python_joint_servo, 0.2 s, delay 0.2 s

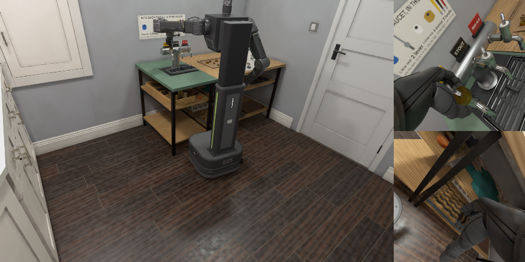R joints -40 13 0 85 0 -12 0, 164 -299 601, -7 -19 -98, 99 13 -10, 81, tips 13 -10 103, 18 89 104, 3 90 105, -11 90 102, -24 88 86. L joints 85 46 -98 89 65 -48 39, 617 205 994, -3 0 -100, -97 25 3, 38, tips 13 -14 105, 20 -65 105, 5 -65 105, -8 -34 55, -18 -33 50. Torso joints 799. Base. Camera -1464 990 1515, 74 -39 -55, -44 -90 5
right.servo_j([-0.707, 0.228, 0.000, 1.481, 0.001, -0.214, -0.004])
right.gripper.move(0.081)
right.move_thumb(0.013, -0.010, 0.103)
right.move_index(0.018, 0.089, 0.104)
right.move_middle(0.003, 0.090, 0.105)
right.move_ring(-0.011, 0.090, 0.102)
right.move_little(-0.024, 0.088, 0.086)
left.servo_j([1.480, 0.811, -1.708, 1.546, 1.137, -0.838, 0.676])
left.gripper.move(0.038)
left.move_thumb(0.013, -0.014, 0.105)
left.move_index(0.020, -0.065, 0.105)
left.move_middle(0.005, -0.065, 0.105)
left.move_ring(-0.008, -0.034, 0.055)
left.move_little(-0.018, -0.033, 0.050)
torso.move(0.799)
base.move(0.000, 0.000, 0.000)

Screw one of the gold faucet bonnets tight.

right.servo_j([-0.708, 0.227, 0.000, 1.482, 0.000, -0.213, -0.004])
left.servo_j([1.455, 0.696, -1.675, 1.579, 0.829, -1.259, 1.463])
left.move_middle(0.005, -0.064, 0.105)
